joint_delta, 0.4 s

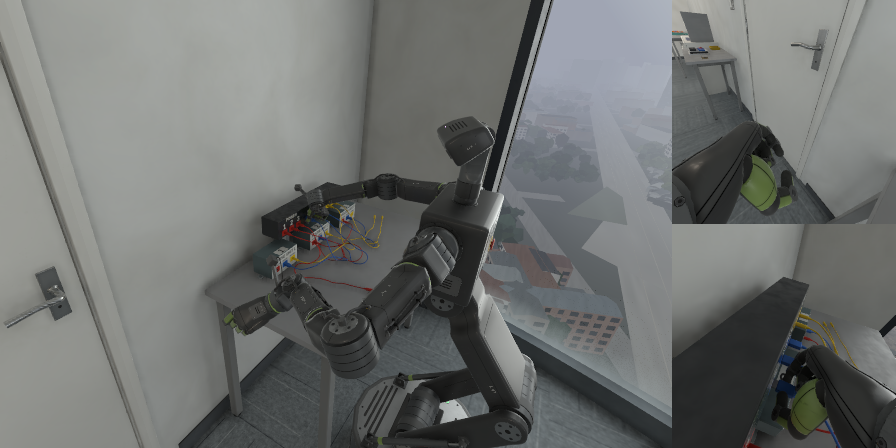R joints 82 14 -98 49 -132 86 -39, 686 -230 884, 41 -1 -91, -1 -100 0, 5, tips 18 32 106, 18 60 108, 7 45 63, -10 43 56, -22 42 51. L joints 45 85 -66 122 20 -63 144, 477 428 911, 60 -22 -77, -34 -94 0, 12, tips 17 -28 106, 18 -66 108, 7 -44 74, -10 -41 66, -21 -39 60. Torso joints 407. Base. Camera -107 946 1609, 44 -77 -46, -86 -51 5

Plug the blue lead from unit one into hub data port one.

R503525498557498523528495t501504498i501494497m500500500r500500500l500500500 L500502500502500501501500t500500500m500500500r500500500l500500500 B500500500
